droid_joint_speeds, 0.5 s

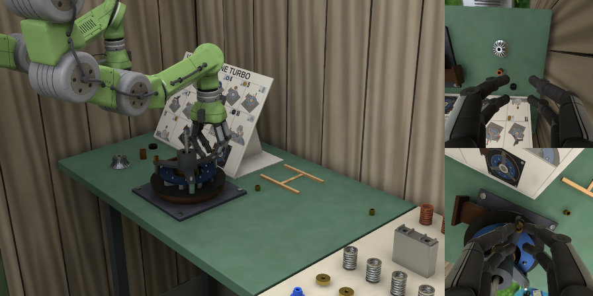R joints -17 7 43 45 140 118 -139, 544 -59 103, 0 0 -100, 44 -90 0, 11, tips 19 -13 147, 18 14 147, -18 13 146, -18 -13 146. L joints 14 -20 78 47 131 134 28, 480 297 186, 0 0 -100, -2 100 0, 29, tips 19 23 147, 18 -22 147, -18 -23 146, -18 23 147. Torso joints 840. Base. Camera -370 -1286 773, 56 72 -40, 78 -62 -3

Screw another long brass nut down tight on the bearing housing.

[-0.03, 0.04, -0.12, 0.11, -0.02, 0.04, 0.99, 1.00, 0.001, 0.042, -0.026, 0.000, -0.060, -0.039, 0.000, -0.057, -0.036, 0.000, 0.057, -0.036, 0.00, 0.00, 0.00, 0.00, 0.00, 0.00, 0.00, 0.77, 0.000, 0.000, 0.000, 0.000, 0.000, 0.000, 0.000, 0.000, 0.000, 0.000, 0.000, 0.000, 0.000, 0.000, 0.000, 0.000]
